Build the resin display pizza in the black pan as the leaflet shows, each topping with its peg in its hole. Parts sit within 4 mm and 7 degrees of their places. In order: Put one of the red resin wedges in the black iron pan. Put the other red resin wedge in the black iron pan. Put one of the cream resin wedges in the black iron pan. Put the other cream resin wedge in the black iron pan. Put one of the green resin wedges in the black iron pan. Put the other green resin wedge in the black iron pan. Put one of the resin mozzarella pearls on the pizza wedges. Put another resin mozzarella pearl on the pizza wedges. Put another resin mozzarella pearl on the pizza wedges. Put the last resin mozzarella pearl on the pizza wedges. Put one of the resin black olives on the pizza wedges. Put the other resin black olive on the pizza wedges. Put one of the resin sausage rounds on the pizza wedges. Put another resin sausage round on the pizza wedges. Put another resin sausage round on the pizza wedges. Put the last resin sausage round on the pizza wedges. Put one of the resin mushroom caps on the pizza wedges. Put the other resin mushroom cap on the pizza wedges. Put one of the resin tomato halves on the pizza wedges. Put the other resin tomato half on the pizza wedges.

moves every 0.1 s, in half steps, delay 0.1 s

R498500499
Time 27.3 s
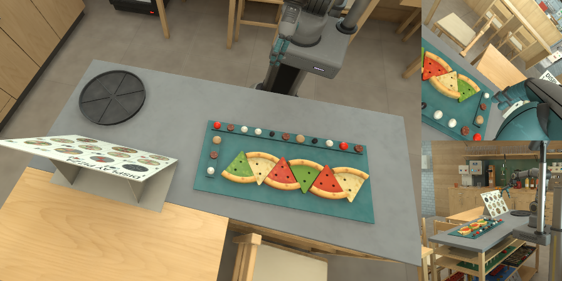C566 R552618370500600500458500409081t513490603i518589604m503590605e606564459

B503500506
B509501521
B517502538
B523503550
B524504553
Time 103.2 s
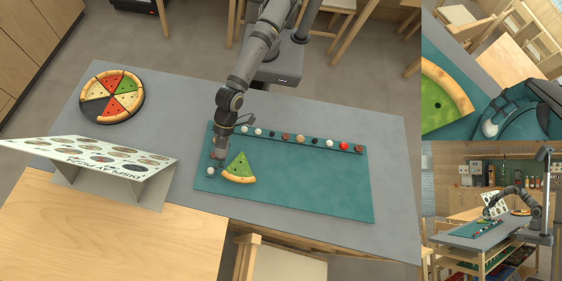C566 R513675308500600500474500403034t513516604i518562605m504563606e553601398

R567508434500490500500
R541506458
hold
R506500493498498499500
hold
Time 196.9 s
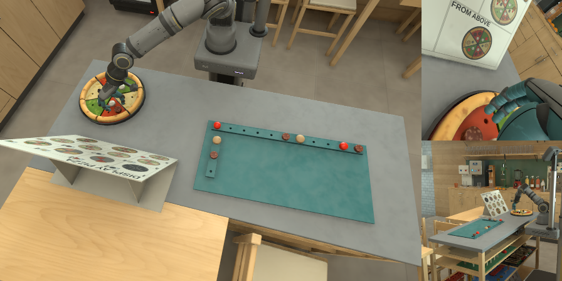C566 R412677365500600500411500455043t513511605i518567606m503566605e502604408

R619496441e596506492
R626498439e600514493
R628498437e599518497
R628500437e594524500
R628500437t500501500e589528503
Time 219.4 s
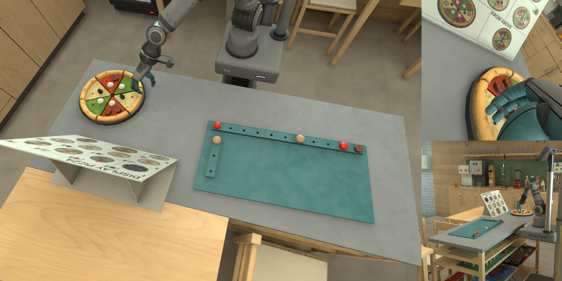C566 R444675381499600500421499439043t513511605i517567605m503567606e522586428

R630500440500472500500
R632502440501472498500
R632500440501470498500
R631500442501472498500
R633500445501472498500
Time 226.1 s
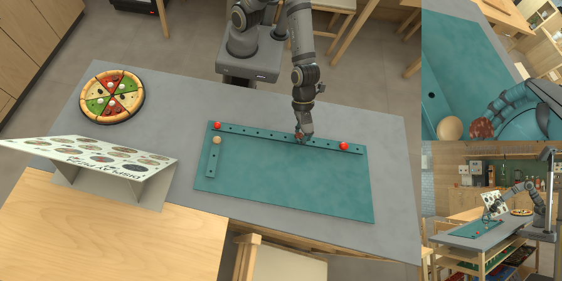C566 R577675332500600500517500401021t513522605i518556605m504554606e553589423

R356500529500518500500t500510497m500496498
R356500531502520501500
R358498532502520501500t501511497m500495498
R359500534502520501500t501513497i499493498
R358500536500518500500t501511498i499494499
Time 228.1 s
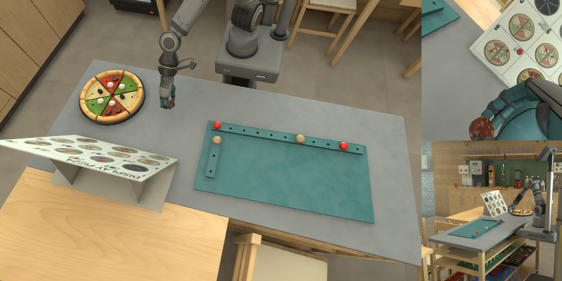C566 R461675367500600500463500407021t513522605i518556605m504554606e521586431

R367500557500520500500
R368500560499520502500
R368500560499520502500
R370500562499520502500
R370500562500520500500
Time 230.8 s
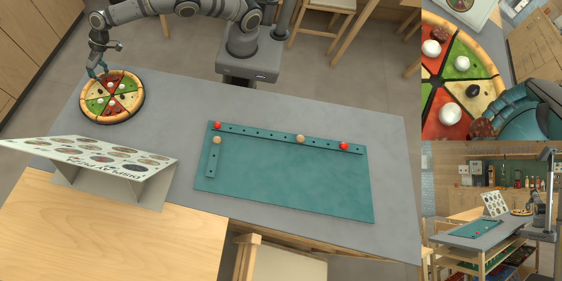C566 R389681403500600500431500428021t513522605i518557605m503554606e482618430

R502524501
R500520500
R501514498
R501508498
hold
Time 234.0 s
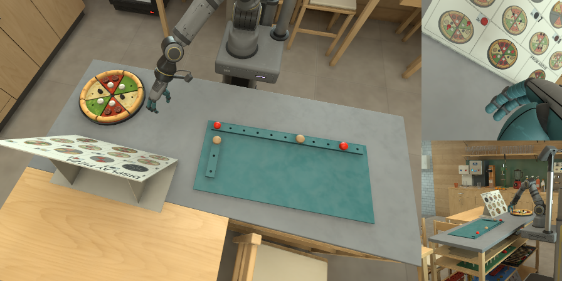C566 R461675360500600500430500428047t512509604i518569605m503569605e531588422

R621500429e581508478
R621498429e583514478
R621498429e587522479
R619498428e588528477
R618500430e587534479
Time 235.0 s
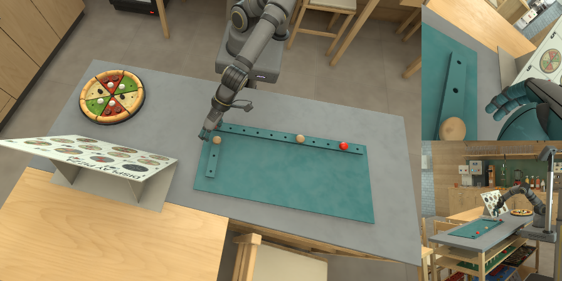C566 R505677334499600501430500428047t512509604i518569605m503569605e560597414

hold
hold
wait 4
R496500501
hold
hold
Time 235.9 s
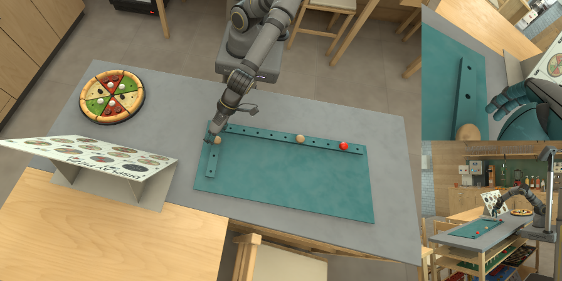C566 R508678332500600500431500428047t512509604i518569605m503569605e562598413

R498500499
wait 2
R500514500t500506500i500495500m500495500
R500528500498500499500
R498536499i500495500
R498534499t500504500i500495500m500495500
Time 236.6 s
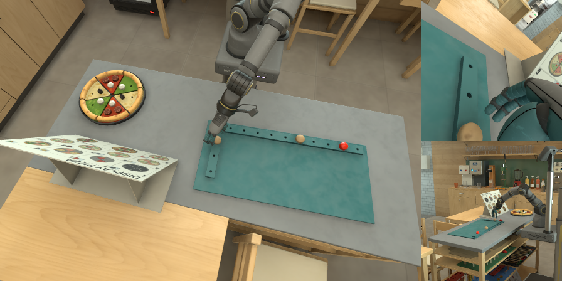C566 R508680332500600500431500428041t512513604i518565605m503566605e561599412

R498526499t500504500i500495500m500495500
R500518500i500495500m500495500
R498510501t500503500i500495500m500495500
Rt500503500i500495500m500495500
Rt500503500i500495500m500495500
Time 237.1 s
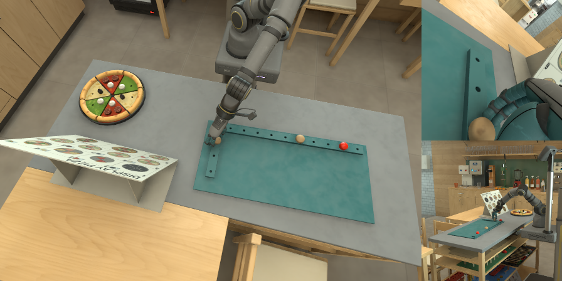C566 R507685332500600499430500428028t513518604i518558605m503559605e561600410

R500502500t500499500i499500500m500495500
Rt500501500i500498499m501500500
Rt501507499i500495498m501499499
R500494500t501512498i500491498m501498499
R500482500i499493499m500497499
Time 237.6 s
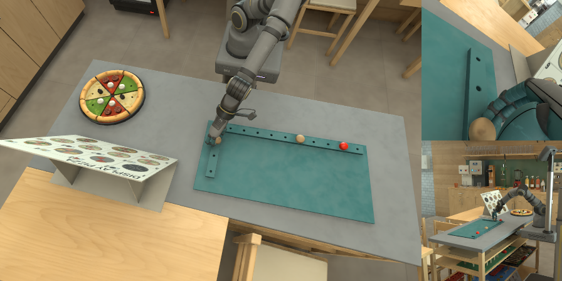C566 R508685332500600499431500428025t513518604i518556605m504556605e561600410

R493466504500498500500t501511498i499492499m500496499
R483450510t501511498i499492498
R456448523500498500500
R426458541500496500500t501512497
R398474556500494500500
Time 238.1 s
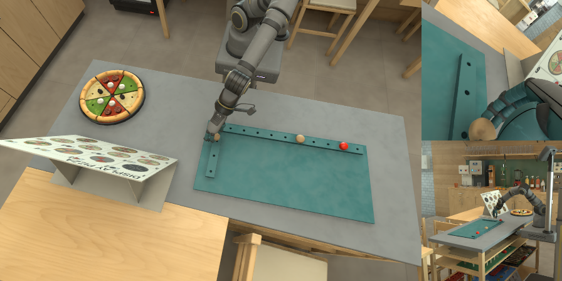C566 R504677334500600500431499427024t513519604i518555606m504556605e557595415

R384486564500494500500t501513497i500492498
R379494567500494500500i500491497
R376498568500494500500
R376498568500494500500
R376498568500494500500e417488522
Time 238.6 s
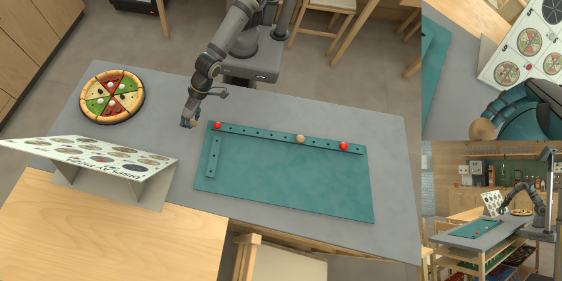C566 R480675348500600500435500424024t512519604i518555605m504556605e537588421

R376498568500492500500e422496517
R376498568500492500500
R376498570500492500500
R376498570500494500500
R376500570500494500500
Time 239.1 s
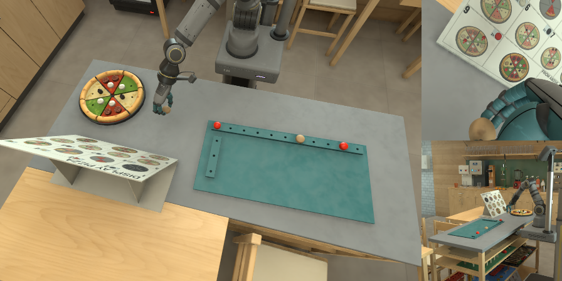C566 R455675362500600500439500421024t512519604i518555605m504556605e522588423

R376500568499494502500
R376502568499494502500
R379504567500492500500
R390512562500494500500
R413524550
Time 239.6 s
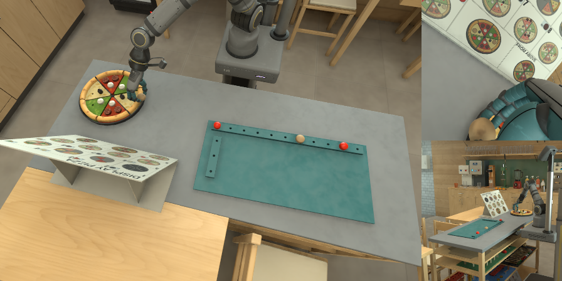C566 R430675377500600500443500418024t512519604i518555605m504556605e507595423

R442526533499498502500
R470518518499498502500
hold
hold
hold
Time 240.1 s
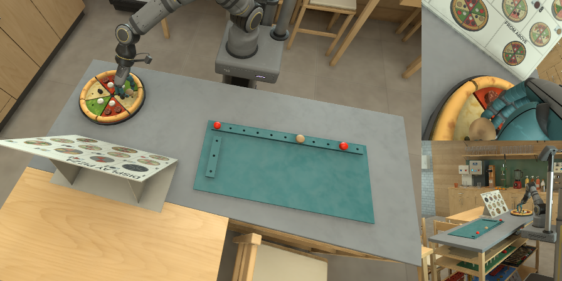C566 R420679382500600500444500417024t512519604i518555605m504556605e501599423

Rt502513497i499492498m500496498
hold
hold
R501498498
hold
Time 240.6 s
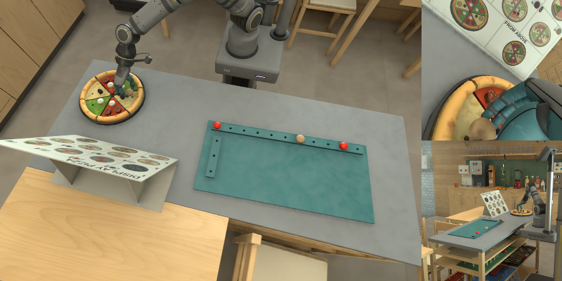C566 R420679382500600500444500417024t513519604i518556605m503556605e501599423

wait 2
R502512499
R502522499
R502530499
R500528500
R500522500
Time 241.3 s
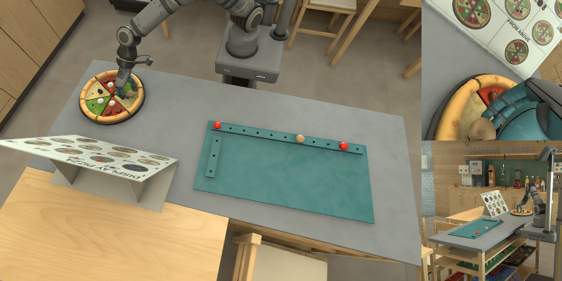C566 R420682382500600500444500417024t513519604i518556605m503556605e500600423

R500516500
R500512500
R499508502
hold
hold
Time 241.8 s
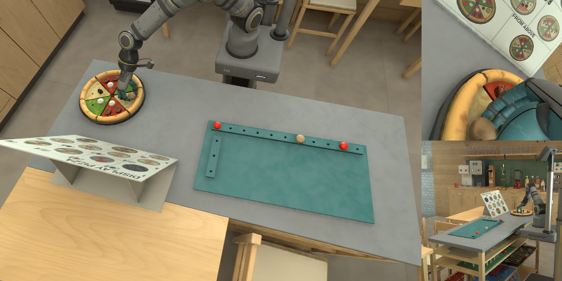C566 R420685382500600500444500417024t513519604i518556605m503556605e499601423

hold
R500500500t501507499i500496499m500498500
Rt500499500i500499500m500499500
R500498500i500501500m500501500
R500496500t500498500i500502500m500502500
R500490500t500498500i500502500m500503500
R501480498t500497500i500503500m500503500
R501464498t500492500i500510500m500509500
R505454497i500511500m500510500
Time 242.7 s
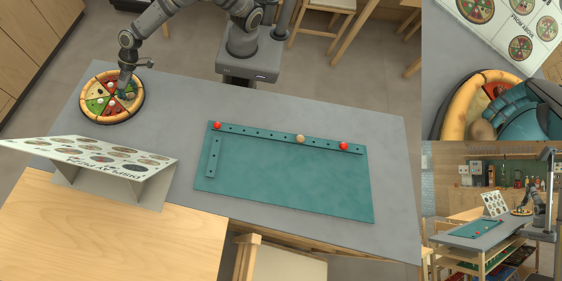C566 R420684382500600500444500417030t513516604i518559606m503559605e499600423

R525452486t500495500
R553462474
R585476458e563462499
R611488449
R627496441
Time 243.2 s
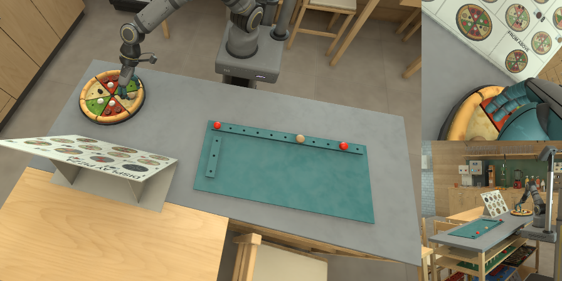C566 R429676378499600500444499417047t513510604i518569606m503569605e510593424

R633498443
R636500441
R635500443
R636500446
R636500448
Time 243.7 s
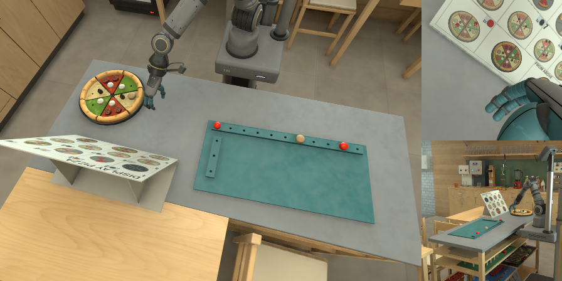C566 R457676365499600500444499417047t513509604i518569606m503569605e524586428

R638500448
R639500451
R639500453
R641498453501500498500
R642498454
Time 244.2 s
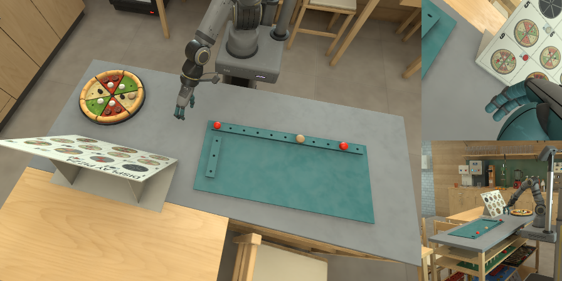C566 R485676355499600500444500417047t513509604i518569606m503569605e537584430

R644498456e590510497
R645498459e597516497
R645498461e600522500
R646498463e598526506
R645498465e595532509
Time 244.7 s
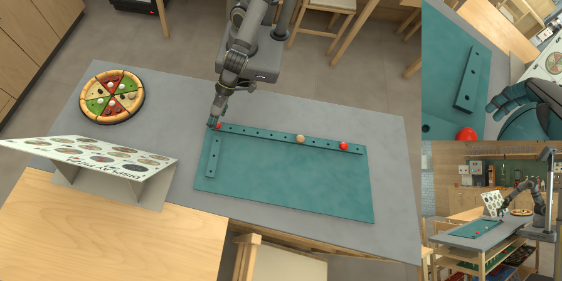C566 R512676347500600500444500417047t513509604i518569606m503569605e552586429

R644500469
R644500471
R643500473
R645500473
R645500475
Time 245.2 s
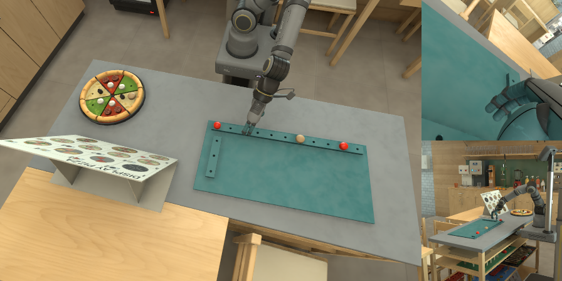C566 R545675339500600500444500417047t513509604i518569606m503569605e574596431

R646500478
R643502479
R639504482
R621510485
R596514490
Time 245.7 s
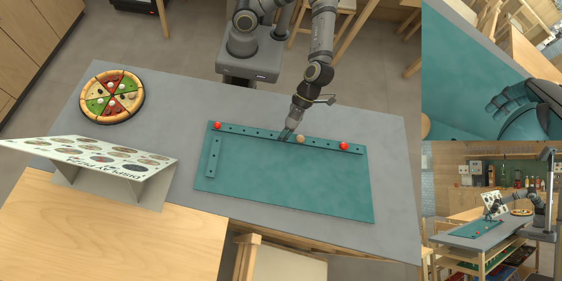C566 R572676334500600500444500417047t513509604i518569606m503569605e584604432

R558514494
R528508498
hold
hold
hold
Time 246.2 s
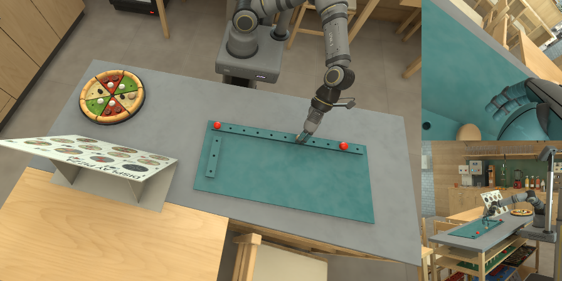C566 R585678333500600500444500417047t513509604i518569606m503569605e588609431

R498498499
hold
hold
R496498499
hold
R496498499
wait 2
R496512499t500506500i499496500m500495500
R496526501
R496536501i500495500m500495500
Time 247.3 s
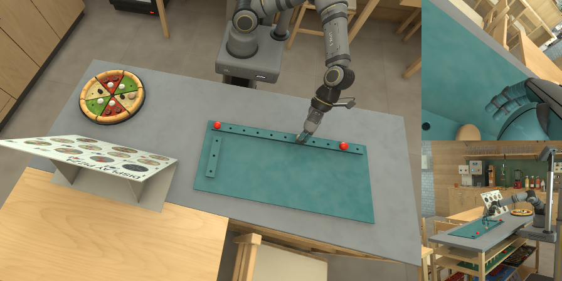C566 R585678333500600500444500417046t513510604i518569606m503568605e588609431

R496534501498500499500t500504500i500495500m500495500
R498528499t500504500i500494500m500495500
R498520499t500504500i500494500m500495500
Rt500504500i500494500m500495500
Rt500504500i500493500m500495500
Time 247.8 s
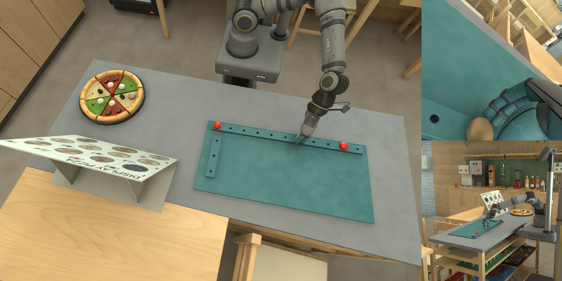C566 R585685333500600500444500417029t513518605i518560606m503559605e589612430

Rt500504500i500493500m500495500
Rt500499500i500499499m500497500
Rt500506499i500496499m500499500
Rt501511498i500493498m500499499
Rt501516496i499490497m500497498
Rt501514496
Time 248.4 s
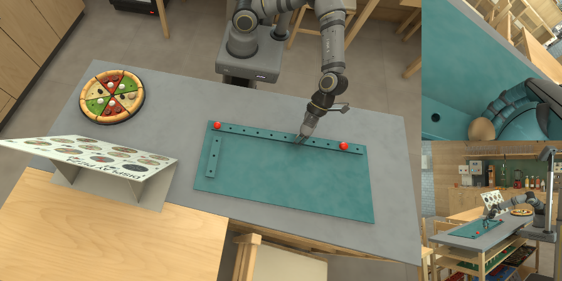C566 R584685333500600500444500417025t513519605i518556606m503556606e589612430

R498502499t501515496i499489497m501495498
hold
Rt501514497
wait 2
R500488500
R498474501
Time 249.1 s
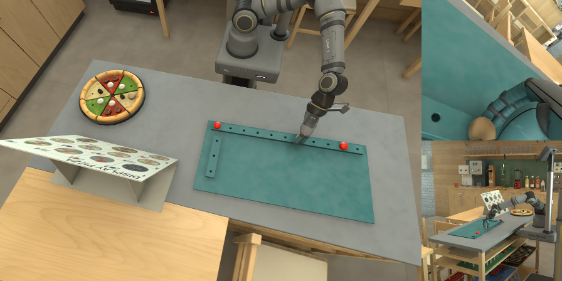C566 R584685333500600499444500417024t513519604i518556606m504555605e589612430

R487456502500498500500e490480512
R469446508500494500500e480466517
R433452516500488500500e465448521
R399464525500482500500e446430522
R372482534502480501500
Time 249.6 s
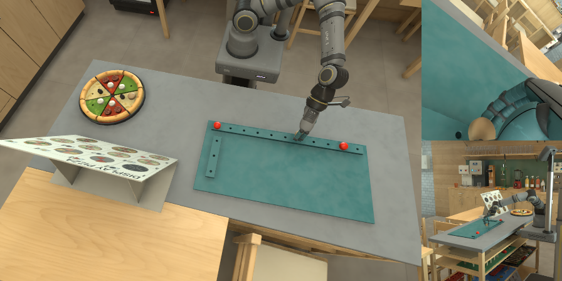C566 R580677334500600499447499415024t513519604i518556606m504555605e586607433

R362492537502478501500
R360500539502478501500
R360502539500478500500
R362502539500478500500
R362500539502478501500
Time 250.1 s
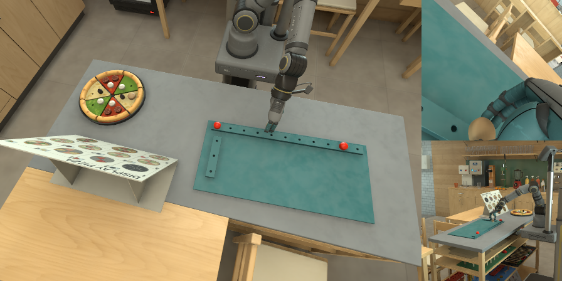C566 R553675342500600500460500408024t512519604i518555606m504555605e569591436

R362500539502478501500t502515496i500490497m500496499
R362502537502476501500
R365502536500478500500
R367498534500478500500
R367496536500478500500
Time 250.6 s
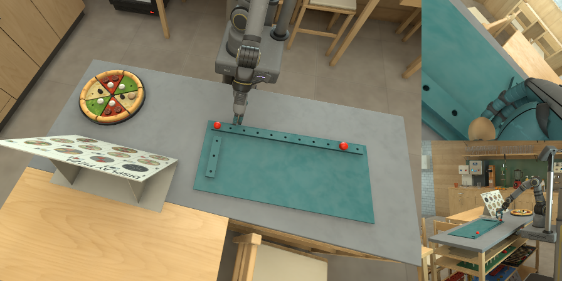C566 R525676350500600501476501403024t513520604i518556606m504556605e542582438

R365496534499478502500
R377496529498480501500
R395498524498482501500e493508467
R429498517
hold
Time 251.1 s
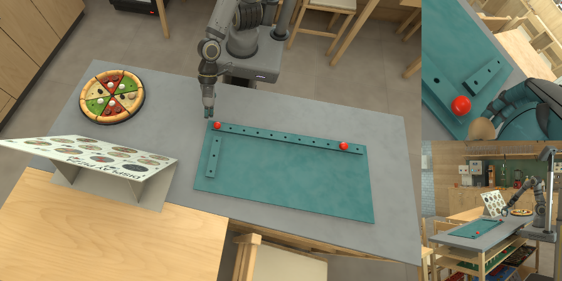C566 R498675358500600500491500400024t513520604i518556606m504556605e535583434

Rt503514497
R496500501
hold
hold
B500499500
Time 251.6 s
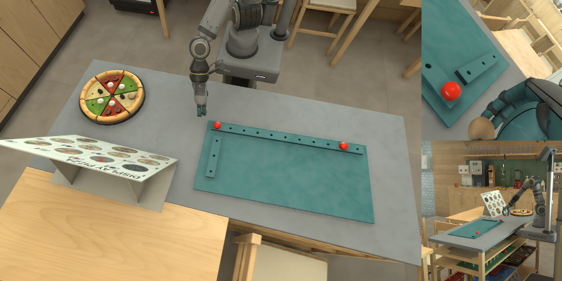C566 R495675359500600500493500400024t514519604i518556606m504555605e535583434

B500494500
B500485500
B500476500
B500468500
B500460500
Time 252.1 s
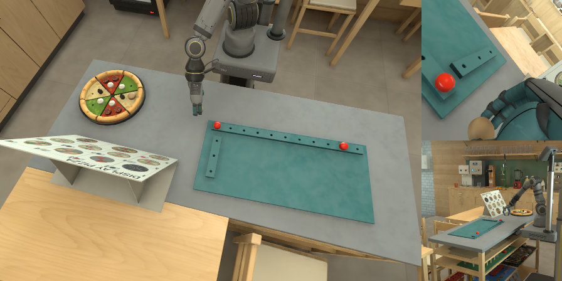C566 R487675360500600500493500400024t514519604i518556606m504555605e525583436

B500453500
B500447500
B500441500
B500437500
B500433501
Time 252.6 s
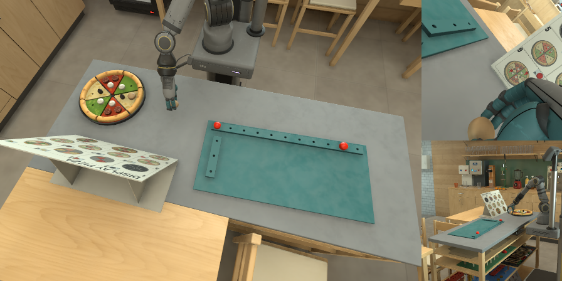C566 R461675367500600500493500400024t514519604i518556606m504555605e497583443

B500431501
B500429500
R498500499500498500500 B500429500
B501430500
B501433500
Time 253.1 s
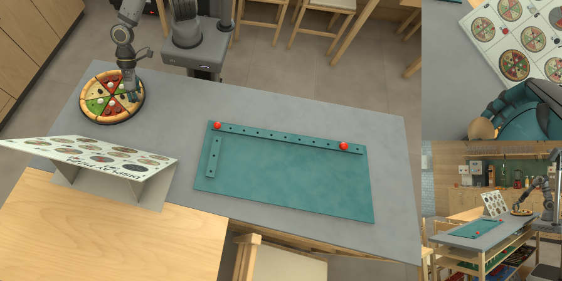C566 R428675375500600500493500400024t514519604i518556606m504555605e467583450

Rt501515496 B500436500
B500440500
B500445500
B500451500
B500458501
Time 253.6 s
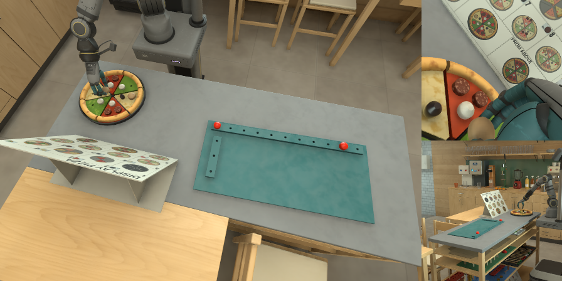C566 R392675383500600500494500400024t514519604i518556606m504555605e430583459

B500466501
B500474500
B500483500
B500492500
hold
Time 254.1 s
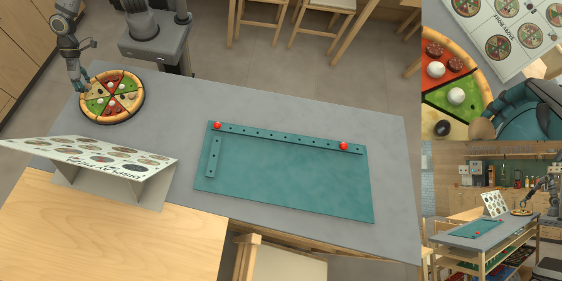C566 R378675387500600500494500400024t514519604i518556606m504555605e418583462

hold
hold
hold
R498514499
R498528501
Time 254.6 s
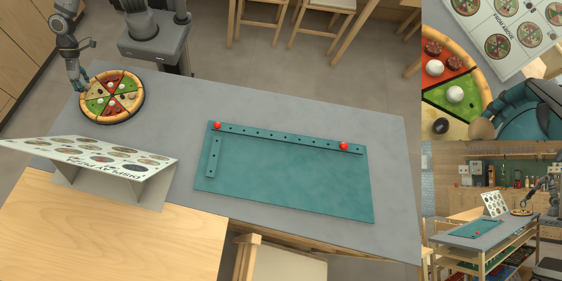C566 R378675387500600500494500400024t514519604i518556606m504555605e418583462

R498538501
R498540501500502500500
R498534499
R498528499
R498524499
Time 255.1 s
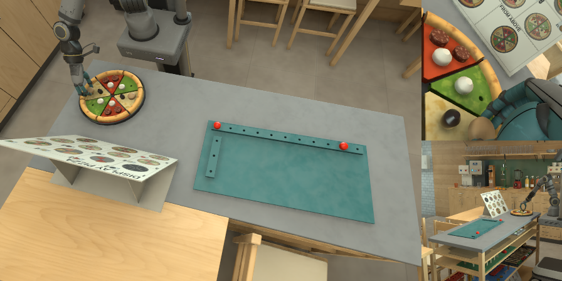C566 R378683387500600500493500400024t514519604i518556606m504555605e418585456

R498520499
hold
R500508500
R500502500
hold
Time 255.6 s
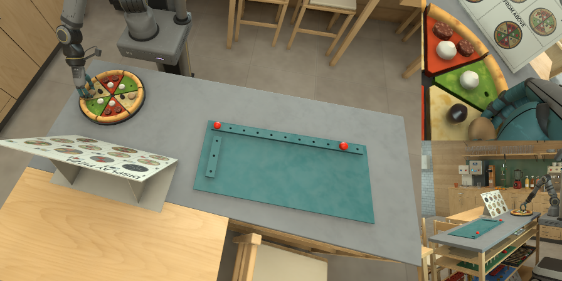C566 R378685387500600500493500400024t513519604i518555606m504555605e418586454

hold
Rt500507499i499495499m500498500
R500498500t500501500i500499500m500499500
Rt500499500i500501500m500501500
R500496500t500499500i500502500m500502500
R498490499t500498500i500502500m500503500
R498480499t500498500i500503500m500503500
R498466499t500492500i500510500m500509500
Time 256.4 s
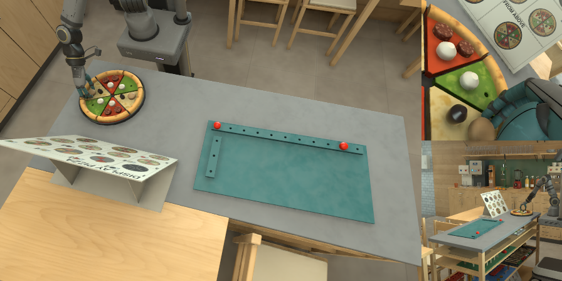C566 R378685387500600500493500400028t513517605i518558606m504557605e418586454

R505454497t500494500m500509500
R526454491500498500500t500496500
R555462483
R589476474500496500500
R616488467500496500500
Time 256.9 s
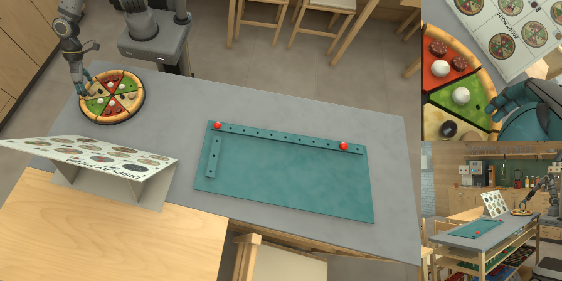C566 R381677386500600500494500400044t513511605i518568606m503567605e418583462

R632496461501494498500
R641498460501494498500
R641498458500494500500
R643498458498494499500
R643498458e557508481
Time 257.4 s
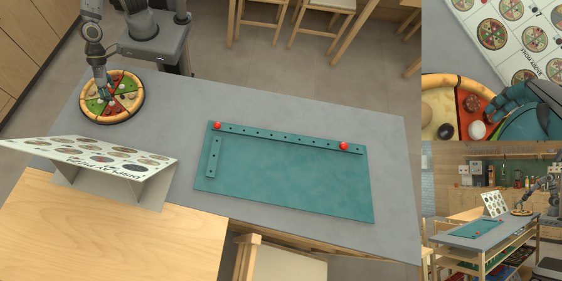C566 R407676378500600501498501400044t513511605i518568606m503567605e422582465

R643498460499496498500e571514479
R643498460501494498500
R641498460500494500500
R641498460498494499500
R642500462498494499500
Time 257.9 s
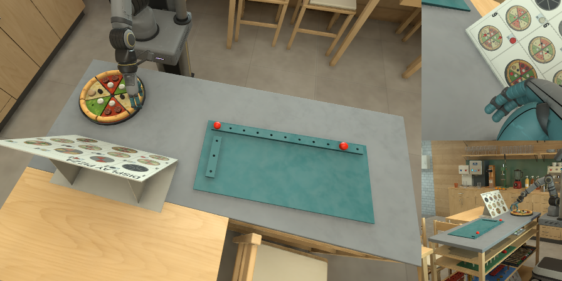C566 R440676368500600501502501400044t513511605i518568606m503567605e440587459

R641500460
R641500460501494498500
R641500460501494498500
R640500461
R640498461498494499500e575570480
